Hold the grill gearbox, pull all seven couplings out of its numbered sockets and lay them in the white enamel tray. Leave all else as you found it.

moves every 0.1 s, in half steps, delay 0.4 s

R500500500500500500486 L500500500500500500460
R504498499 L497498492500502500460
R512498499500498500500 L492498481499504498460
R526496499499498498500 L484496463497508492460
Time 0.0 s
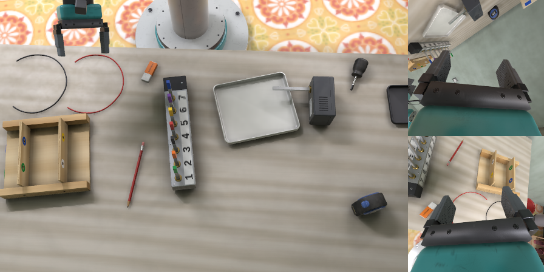C571 R418742383503554416413460471094 L559728425502548412572438468094

R540496502499498496500 L475496442497514482460
R556496503500500490500 L469494427496524466460
R571496504500504483500 L466496416496534449500
R582498506501506480500 L467498413500540440500
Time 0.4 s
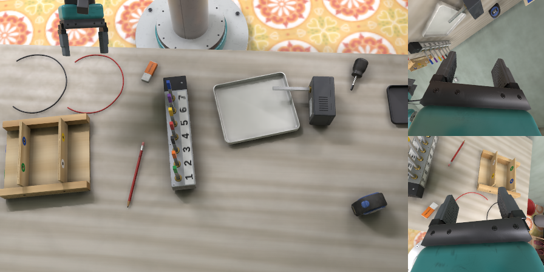C571 R419742383503554416413460471080 L558728423501548412571438467073

R583502508501506480500 L467502413501542434500
R586508509502508479500 L467504411501546431500
R586512509504510478500 L469506412503548434500
R586518504504510481500 L468508415503550437500
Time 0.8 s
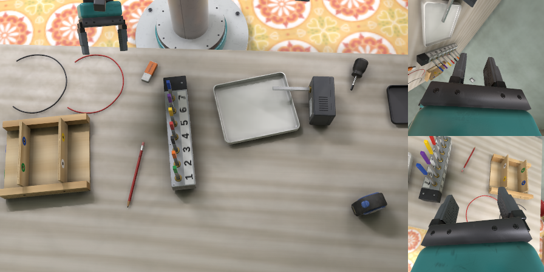C571 R433741384507553416409469472080 L551727406497546411541419457032

R582526499504510481500 L468510415501552438500
R573536493506512481500 L468512415502554440500
R561542487506514484500 L469514420503554444500
R543538485504512488500 L472514432501548456500
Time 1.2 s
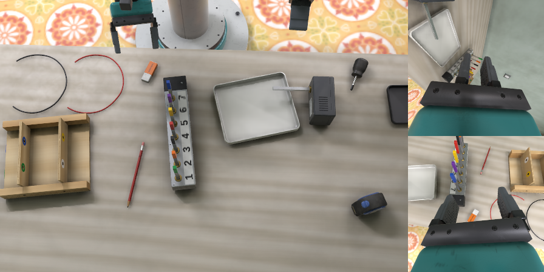C571 R452743385510553416404484479080 L543728386491550414481414452024

R521526488 L481510452500534471500
R509516492502502499500 L486506469500526478500
R506514491 L488506472499524481500
R506514491502502499500 L488506472500522483500
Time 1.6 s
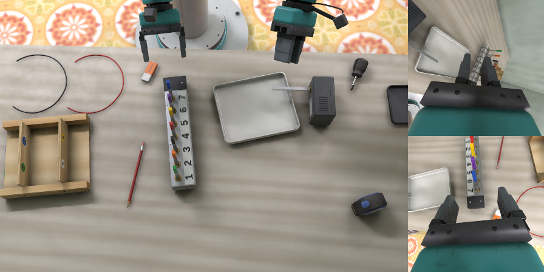C571 R467751383509555417401498488080 L536731368481558421430435470024

R504514492 L491508472500522486500
R504510495 L492508474500522486500
R502506496 L491506477498520489500
R501504497 L491504480498518489500
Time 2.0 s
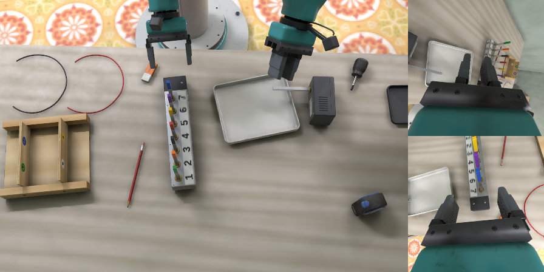C571 R469755381508556417400499490080 L533733360475562425415449486024

R501502497 L489506481499518488500
R501502497 L491506480499518488500
R501504497 L491508480499518491500
R501504497 L491506480499518491500
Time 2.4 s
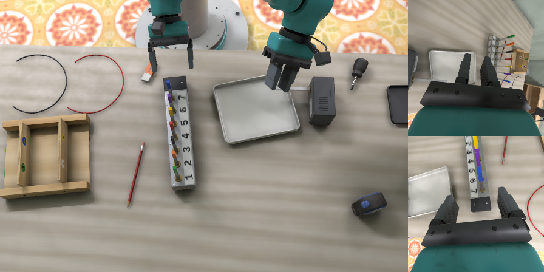C571 R470757380508556418400500491080 L531734355471564429409458499024

R499504498 L490504478498518489500
L487508477498522489500
L487510477498524489500
L487510477498524489500
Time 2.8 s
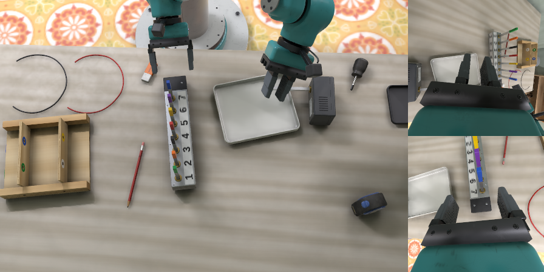C571 R470758379508556418400500491080 L529736351467566433407465511024

L485510479498524489500
L487510477496524491500
L482514471495534489500
L469524456491556484500
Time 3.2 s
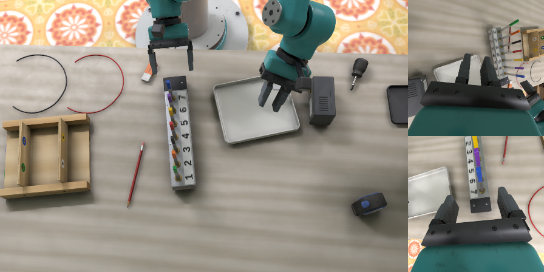C571 R470758379508556418400500491080 L526737345461568438408474529024

L457536445486570480500
L449544440483572483500
L445548445483560490500
L447550454488536496500
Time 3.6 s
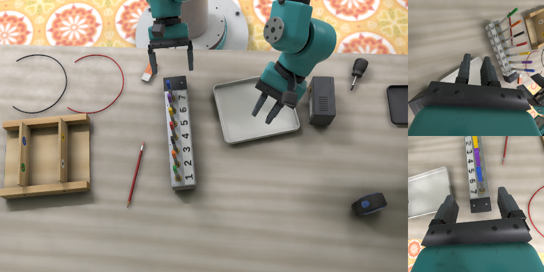C571 R470758379508556418400500491080 L522740339453570446416483551024

L455544463492518498500
L469532476
L484518487
L492506496
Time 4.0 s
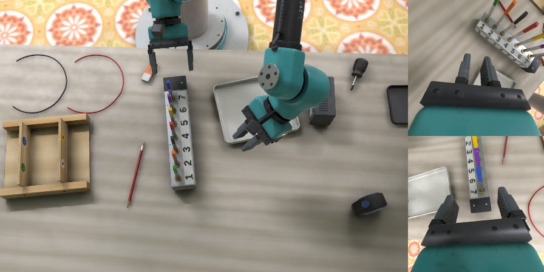C571 R470758379508556418400500491080 L511750327439571465449499586024

hold
hold
hold
hold
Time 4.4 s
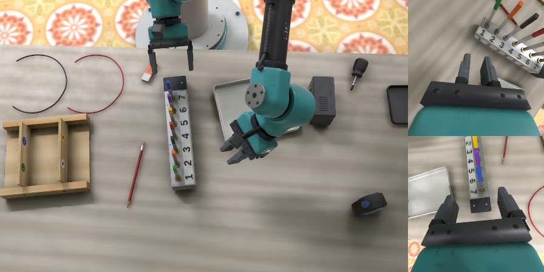C571 R470758379508556418400500491080 L505756322438571466453501588024

hold
L499502503
L498502504
L498500504
hold
L500500500
hold
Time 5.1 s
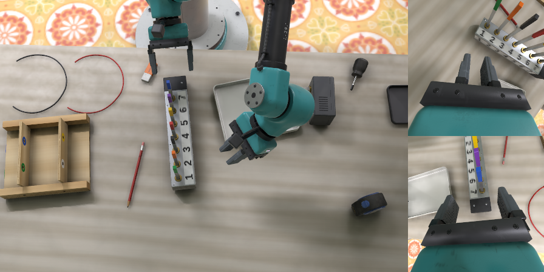C571 R470758379508556418400500491080 L504756323438570466453501588024

R502504499
R499514496
R500528493
R499548491
R499562491
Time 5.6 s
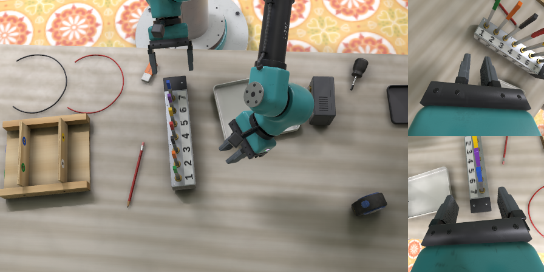C571 R470758379508556418400500491080 L504756323438570466453501588024

R498562494
R501552497
R500540500
R500532500
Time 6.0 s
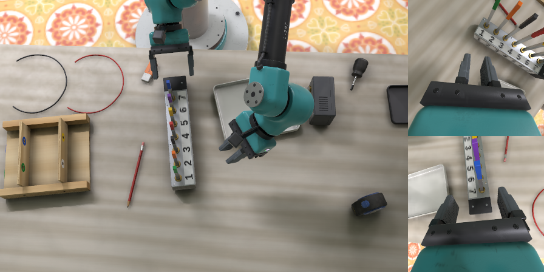C571 R470764377508556418400500491080 L504756323438570466453501588024

R500526500
R500518500
hold
hold
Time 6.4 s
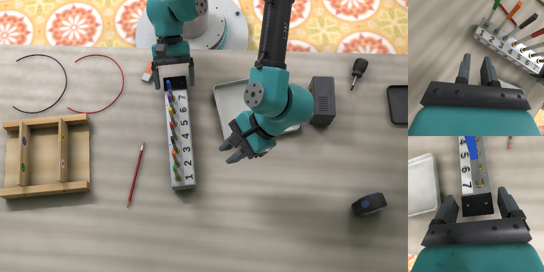C571 R470776377508556418400500491080 L504756323438570466453501588024

R500500500500500500460
R500500500500500500460
R500500500500500500460
R500500500500500500460
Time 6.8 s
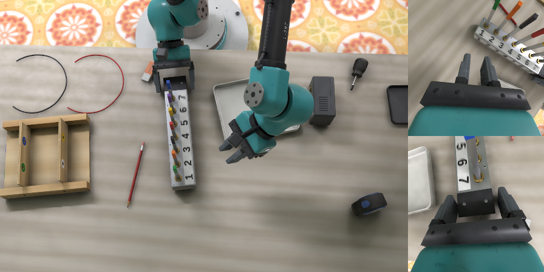C571 R470780377508556418400500491080 L504756323438570466453501588024

R500500500500500500460
R500500500500500500490
R500500500500500500490
R500500500500500500490
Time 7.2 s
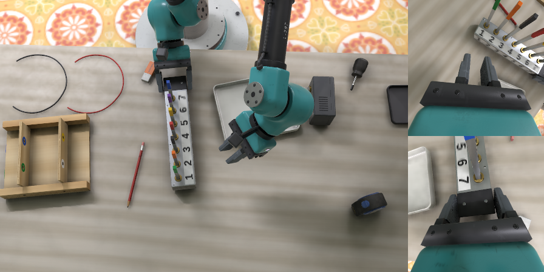C571 R470780376508556418400500491062 L504756323438570466453501588024

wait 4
R496500498500496500500
R491500494500492500500
R482500488500484500500
R474500484500476500500
R468500481500474500500
R468500481500474500500
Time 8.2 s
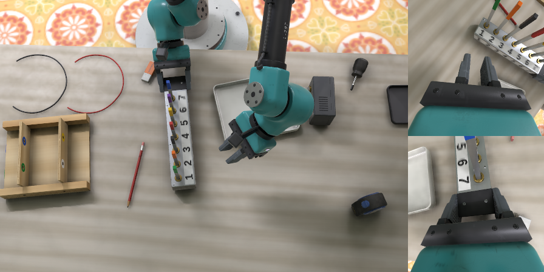C571 R469780376508556417401500490060 L504756323438570466453501588024

R469500483500476500500
R471500483500478500500
R478500489500482500500
R485500493500490500500
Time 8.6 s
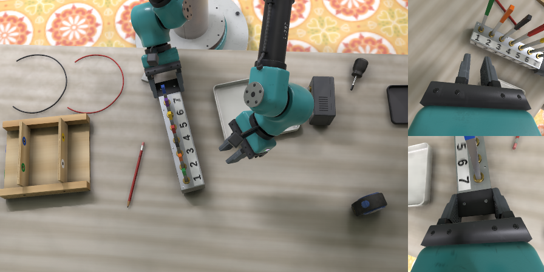C571 R465780373523556420404500473060 L504756323438570466453501588024

R493500497500496500500
R497500499
hold
hold
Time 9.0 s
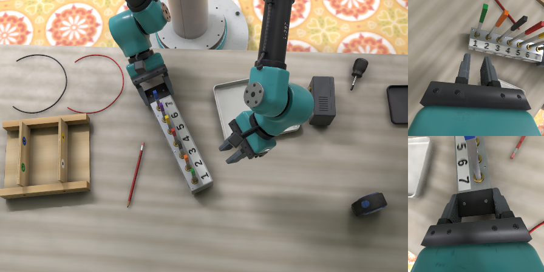C571 R459780370537556425410500456060 L504756323438570466453501588024

L489504495
L474508487
L454512476500502500500
L440512469
L437512468
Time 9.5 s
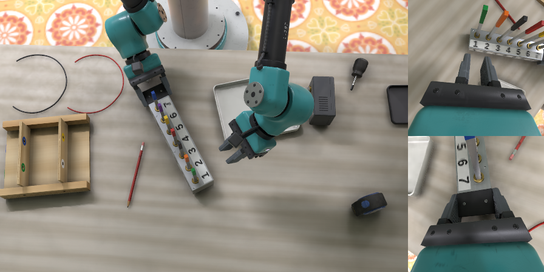C571 R458780370538556426411500455060 L504756323438570466453501588024

L446504472
L461500478
L473500485
L485500493
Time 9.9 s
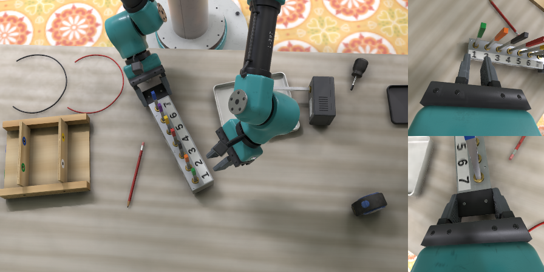C571 R458780370538556426411500455060 L495759318437571467454501589024

hold
hold
hold
hold
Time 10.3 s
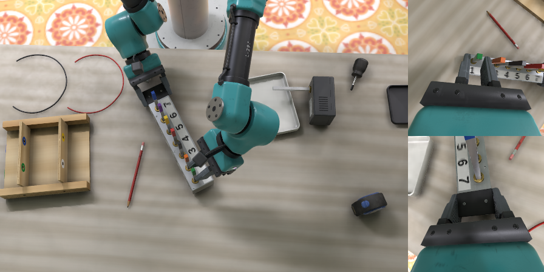C571 R458780370538556426411500455060 L486759314437570467454501589024

hold
L501500497
L502500496
L502500496
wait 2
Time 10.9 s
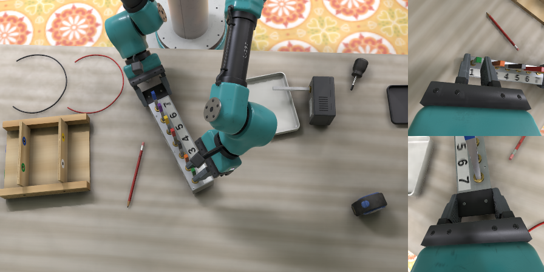C571 R458780370538556426411500455060 L485759313437570466454501589024

hold
R500506500505500504500 L499498503500500500488
R500510500508498504500 L499498506500500500476
R500510500508498504500
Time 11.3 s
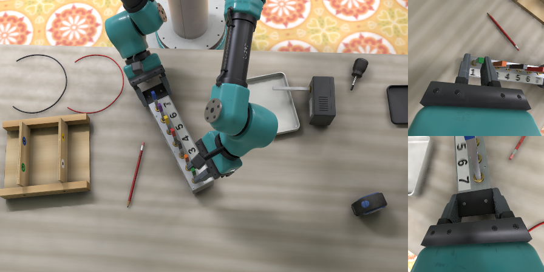C571 R458780370538556426411500455060 L485759313437570466454501589024

hold
hold
L500498500
L500490500
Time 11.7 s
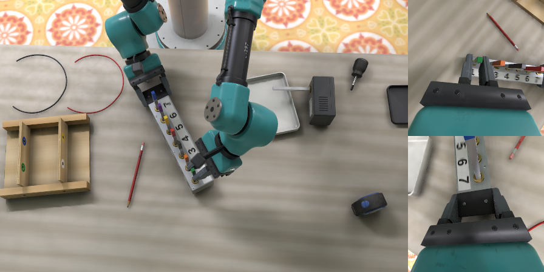C571 R458780370537557427411500455060 L485759313437570466454501589012

L500478500
L500460500
L503448498
L515448490497498499500
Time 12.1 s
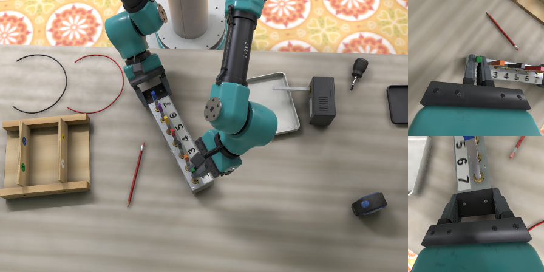C571 R458780370537558428411500455060 L485759313437570466454501589007

L531460481495496496500
L561478490499492481500
L588498505507490464500
L592510531516492453500
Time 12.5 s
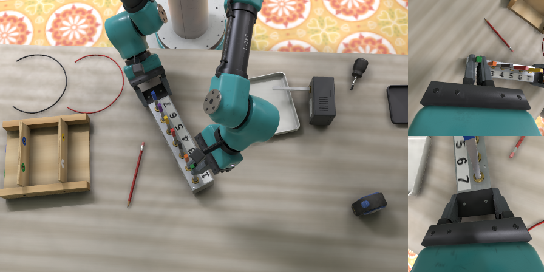C571 R458780370537559428411500454060 L486750313438571466453501588007

L581526554525498444500
L572530569526504439500
L567538580525508434500
L560536587524514432500
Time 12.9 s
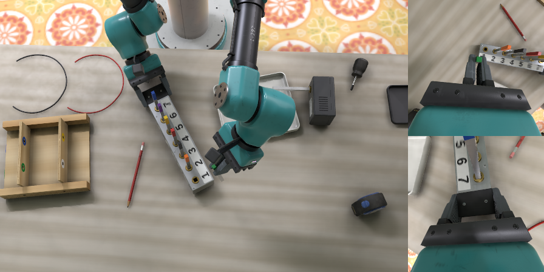C571 R458780370537559428411500454060 L501746312454581465449509586007

L550538590522520434500
L544538589521526435500
L537538591518532439500
L528538590516536443500
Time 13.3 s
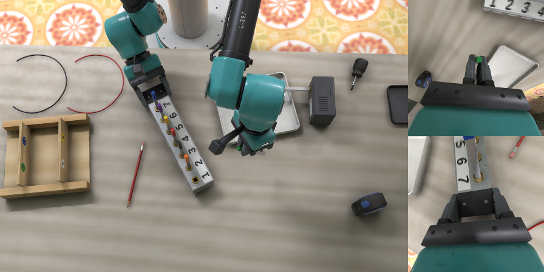C571 R458780370537559428411500454060 L517753328495598481458515590007

L519538591511542446500
L509542594510550452500
L494540587511546463500
L486536578511536478500
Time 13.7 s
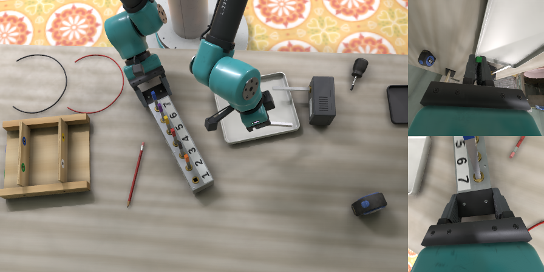C571 R458780370537559428411500454060 L526761347539592490486516598007

L484526557509522489500
L488518535507510495500
L492510520506504498500
L496504508
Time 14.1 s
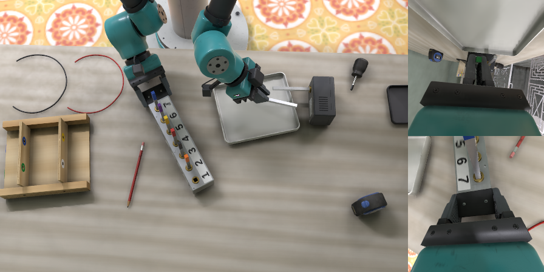C571 R458780370537559428411500454060 L527770367562576479524507597007

hold
hold
hold
L501508497
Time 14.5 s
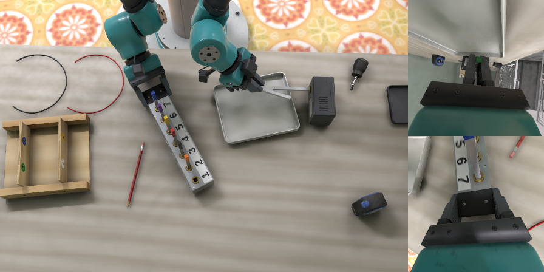C571 R458780370537559428411500454060 L525774375563575478532501595007

L501518497
L501528497
L501530497500502500500
L502528499
L500518500
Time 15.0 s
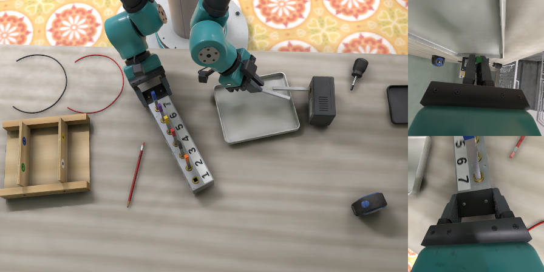C571 R458780370537559428411500454060 L524774374563575478532501595007

L500510500
hold
hold
hold
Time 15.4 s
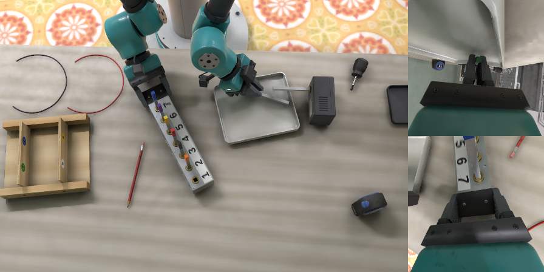C571 R458780370537559428411500454060 L525781374562575477533501594007

L500500500500500500510
L500500500500500500507
hold
hold
L500492500
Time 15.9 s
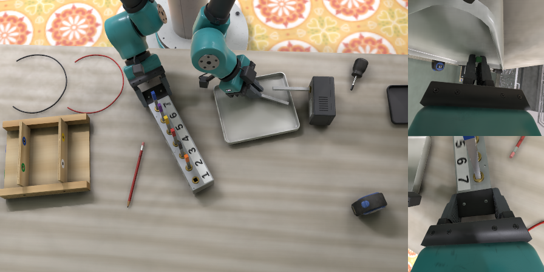C571 R458780370537559428411500454060 L524782374562575477533501594007

L500480500
L498462494498496504500
L494442485496486512500
L486434469497474527500
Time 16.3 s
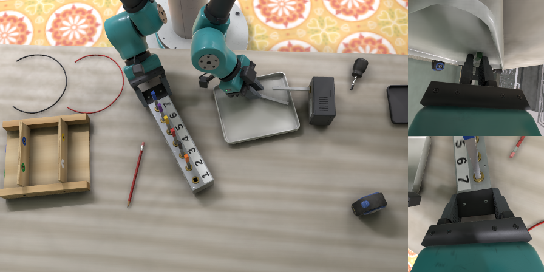C571 R458780370537559428411500454060 L524782374562575477533501594014

L478442450499462544500
L468456437501456558509
L459466426498458567500
L454476423494462572500
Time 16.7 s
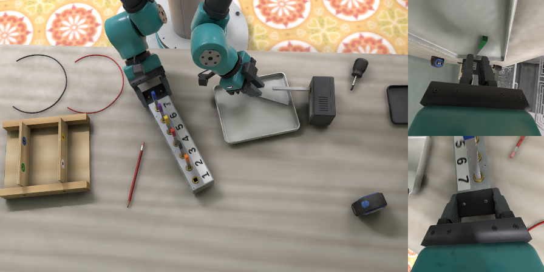C571 R458780370537559428411500454060 L524774372560577479528504596014

L451482419491466574500
L446486418487470577500
L444490419483474577500
L439490418480476577500
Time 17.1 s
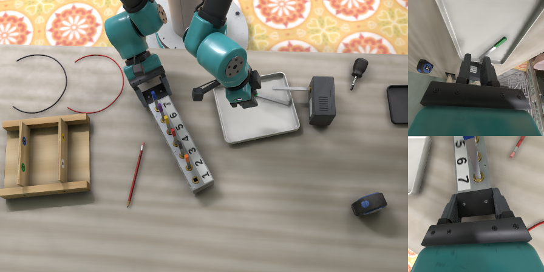C571 R458780370537559428411500454060 L517763359528596492495509599023

L435494421481478574500
L435498433482484559500
L438504446486490539500
L441506461492496520500
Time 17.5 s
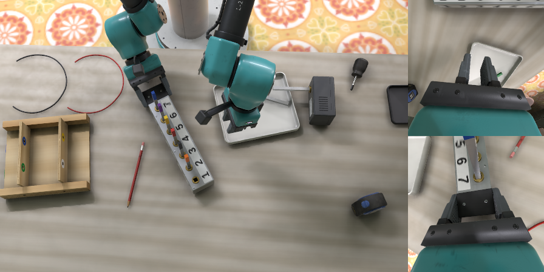C571 R458781370537559428411500454060 L507759343481597486470507595023

L453506474
L463504482498500501500
L472504488
L483502493
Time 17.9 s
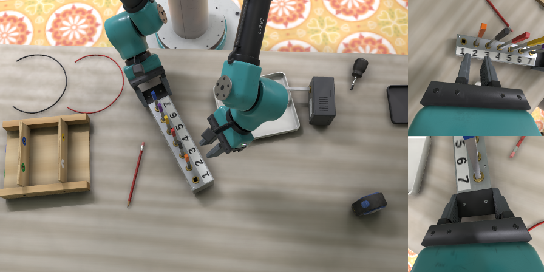C571 R458781370537559428411500454060 L493758327441575469454502589023

L492502496
hold
hold
hold
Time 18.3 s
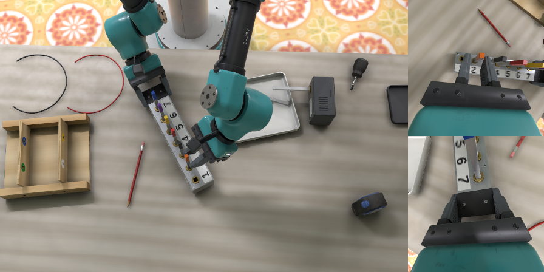C571 R458781370537559428411500454060 L483758321438571466453501589023

L498500504500500500489
L497502507500500500477
hold
L499502503
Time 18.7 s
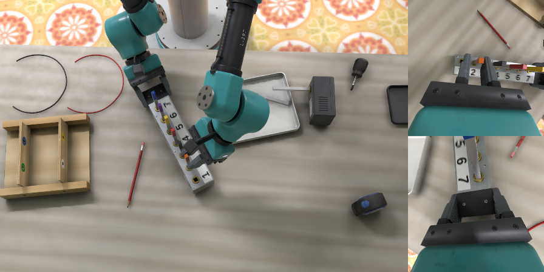C571 R458781370537559428411500454060 L482759321438571466454501589023

hold
L500500500
L500492500
L500480500
